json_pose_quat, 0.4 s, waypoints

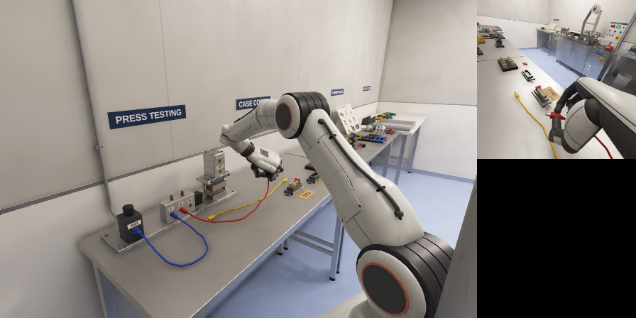R 771 -217 107, 35 -27 -90, -55 -84 4, 0, tips 22 51 154, 27 79 156, 9 64 88, -15 61 79, -32 60 72. Base. Camera -102 382 529, 85 -44 -30, -46 -89 -1
{"arm": {"position": [0.771, -0.217, 0.107], "rotation": [0.082, 0.935, -0.273, 0.212], "gripper": 0.000, "thumb": [0.022, 0.051, 0.154], "index": [0.027, 0.079, 0.156], "middle": [0.009, 0.064, 0.088], "ring": [-0.015, 0.061, 0.079], "little": [-0.032, 0.060, 0.072]}, "base": [0.000, 0.000, 0.000]}

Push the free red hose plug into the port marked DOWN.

{"arm": {"position": [0.774, -0.172, 0.128], "rotation": [0.039, 0.970, -0.127, 0.205], "thumb": [0.029, 0.080, 0.137], "index": [0.031, 0.053, 0.139], "middle": [0.009, 0.064, 0.089], "ring": [-0.014, 0.061, 0.078], "little": [-0.031, 0.059, 0.071]}}
